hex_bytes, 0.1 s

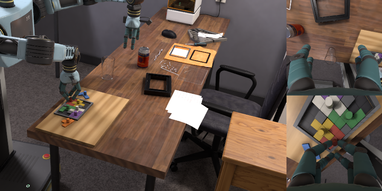R -261 870 1412, 0 100 0, -91 0 -41, 10, tips 18 -11 131, 19 15 131, -19 7 131, -19 -7 131. L 5 669 1643, 0 100 0, -17 0 -99, 112, tips 19 66 131, 19 -66 131, -19 -66 131, -19 66 131. Base. Camera 1659, 5 51 86, 100 -9 0

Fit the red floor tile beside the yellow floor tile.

800800800800800800D418007C67FF80083D80280084C8038007B5803800800800800800800000800800800800800800800800800800800800800800800
